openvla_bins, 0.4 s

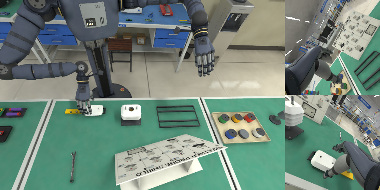R -306 62 799, 3 70 71, 7 71 -70, 91, tips 15 -7 125, 21 99 126, 4 100 125, -13 101 121, -28 100 105. L 269 -125 636, 20 81 55, 13 -57 81, 92, tips 15 6 124, 21 -101 125, 4 -100 126, -12 -101 122, -27 -97 106. Camera 763, 8 -59 -80

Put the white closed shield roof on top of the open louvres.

131 145 144 154 113 142 242 128 128 128 128 129 128 128 128 128 128 128 128 128 128 128 128 128 128 128 128 128 242 128 128 128 128 128 128 128 128 128 128 128 128 128 128 128
